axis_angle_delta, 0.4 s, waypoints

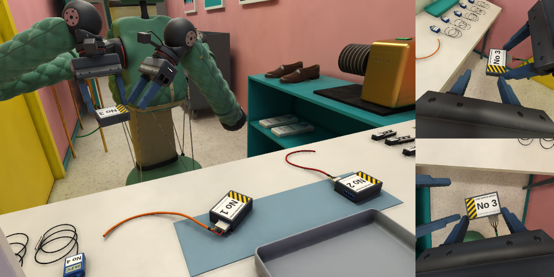R 711 -344 156, 26 3 -97, 12 -99 0, 74. L 753 -276 161, 9 -70 -71, -99 -12 0, 60. Camera 1402 -429 343, -80 43 -42, 50 86 -5

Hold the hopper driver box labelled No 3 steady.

right position: -0.4 -0.3 0.2; gripper: 6.4
left position: -0.4 -0.3 0.2
